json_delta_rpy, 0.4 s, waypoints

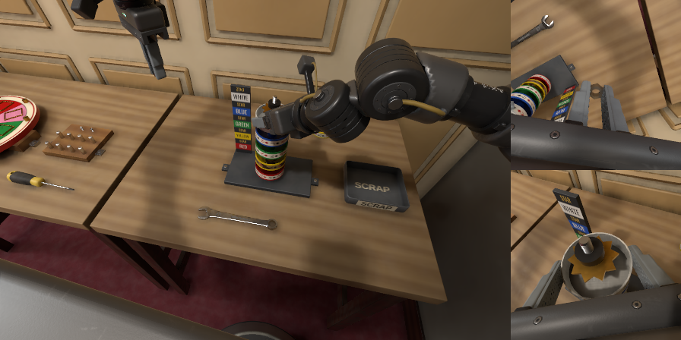R 571 95 223, 59 57 -58, 69 -72 0, 83. L 538 344 317, 0 0 -100, 59 80 0, 16. Base. Head 15 50. Camera 124 20 568, 62 17 -77, 26 -97 0

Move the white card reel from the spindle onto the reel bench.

{"right": {"position": {"x": 8.3, "y": -0.1, "z": 89.3}, "rotation": {"roll": 0.0, "pitch": 0.0, "yaw": 0.5}, "grip": 0.73}, "left": {"position": {"x": 0.3, "y": 0.2, "z": -0.3}, "grip": 0.00}}
